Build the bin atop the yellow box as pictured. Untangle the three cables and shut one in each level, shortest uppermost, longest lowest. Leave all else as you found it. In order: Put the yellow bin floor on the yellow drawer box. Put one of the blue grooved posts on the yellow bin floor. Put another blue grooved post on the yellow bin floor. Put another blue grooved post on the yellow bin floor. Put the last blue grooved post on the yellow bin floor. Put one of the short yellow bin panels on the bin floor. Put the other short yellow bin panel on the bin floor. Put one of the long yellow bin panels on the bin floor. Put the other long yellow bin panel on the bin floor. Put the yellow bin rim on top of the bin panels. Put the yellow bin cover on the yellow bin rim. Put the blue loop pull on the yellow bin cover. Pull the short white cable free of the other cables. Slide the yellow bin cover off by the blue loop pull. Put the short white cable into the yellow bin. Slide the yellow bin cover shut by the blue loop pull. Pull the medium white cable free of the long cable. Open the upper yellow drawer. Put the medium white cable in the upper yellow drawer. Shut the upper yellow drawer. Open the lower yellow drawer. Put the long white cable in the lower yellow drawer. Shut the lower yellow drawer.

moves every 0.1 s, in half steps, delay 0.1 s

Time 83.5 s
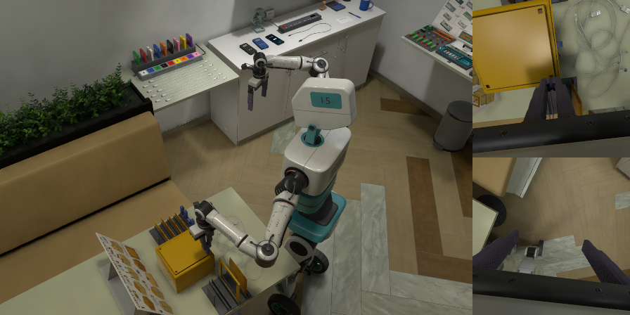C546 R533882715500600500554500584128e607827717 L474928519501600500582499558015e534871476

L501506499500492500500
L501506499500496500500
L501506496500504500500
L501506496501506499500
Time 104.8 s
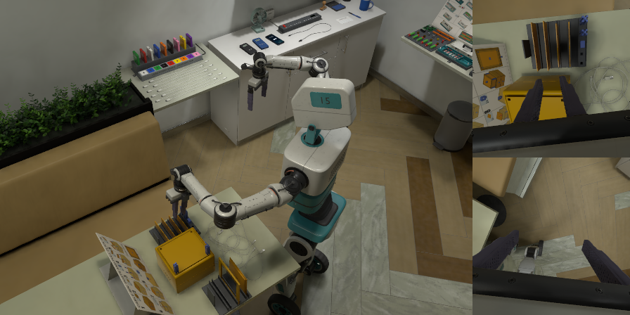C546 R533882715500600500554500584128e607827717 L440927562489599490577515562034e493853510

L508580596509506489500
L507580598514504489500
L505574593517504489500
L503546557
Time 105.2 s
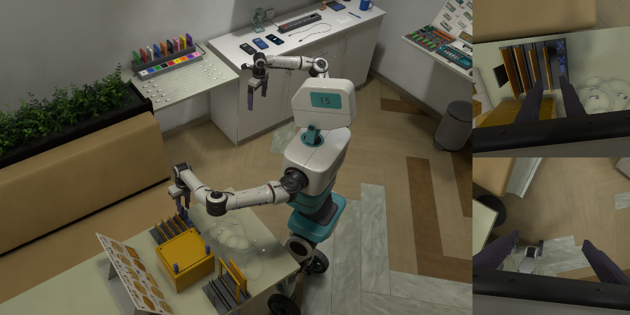C546 R533882715500600500554500584128e607827717 L442944583497600495580505559034e485858527

L501516518504500499500
hold
L499498499
hold
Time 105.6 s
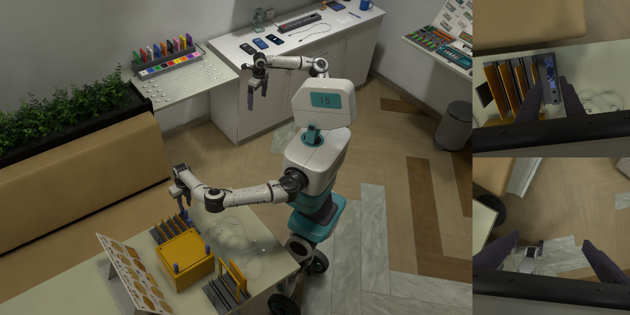C546 R533882715500600500554500584128e607827717 L443950591500600500581500559034e484861532

L500502500
L500518500
L500538500
L499548501
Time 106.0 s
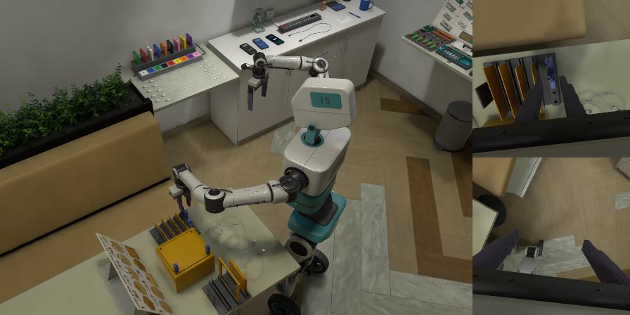C546 R533882715500600500554500584128e607827717 L442951591500600500581500559034e484862532

L500548500
L500536500
L499522499
L500510500
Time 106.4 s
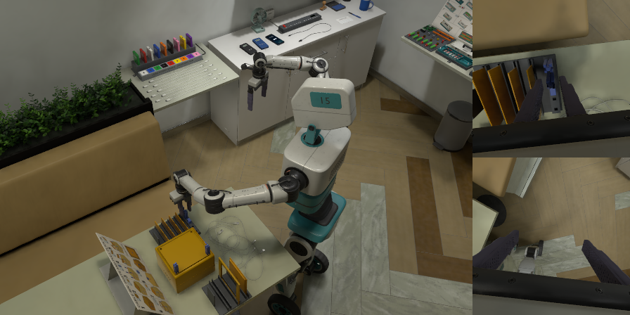C546 R533882715500600500554500584128e607827717 L442961591500600500581500559034e483866534

hold
hold
L500498500500500500466
hold
L500500500
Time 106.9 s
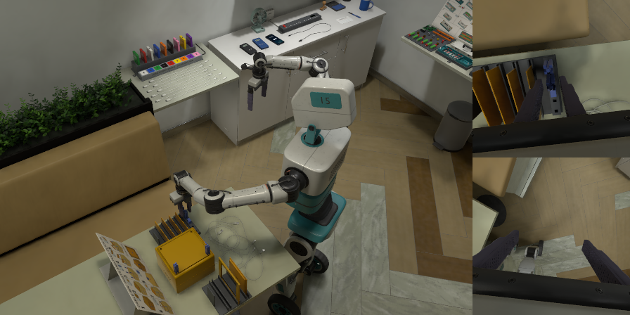C546 R533882715500600500554500584128e607827717 L442962591500600500581500559034e483867535

hold
hold
hold
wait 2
L500474500
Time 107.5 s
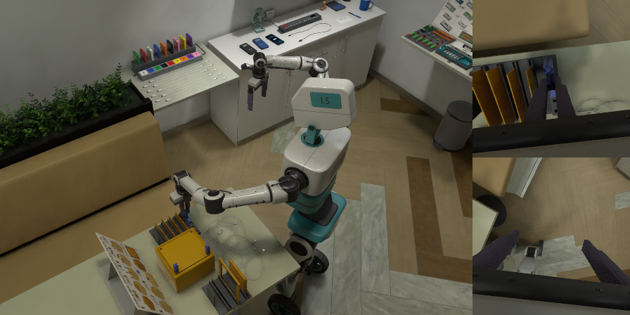C546 R533882715500600500554500584128e607827717 L442962591500600500581500559015e483867535

L501444493500502500500
L507426468499510490500
L514420438496518482500
L512418421494520480500e511466460
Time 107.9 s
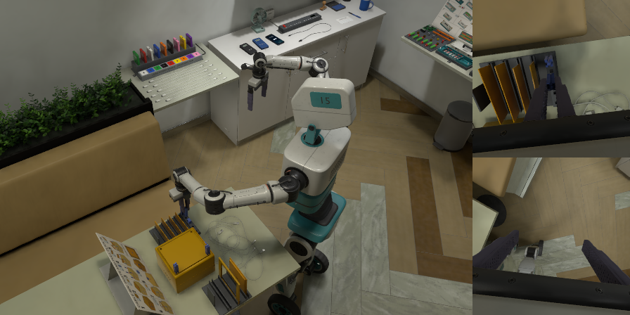C546 R533882715500600500554500584128e607827717 L443952588502600499583499556015e484863531

L509420415494518483500e514468458
L499426411496514487500e516472459
L486432407497510492500e519482456
L474440402497504497500e520488458
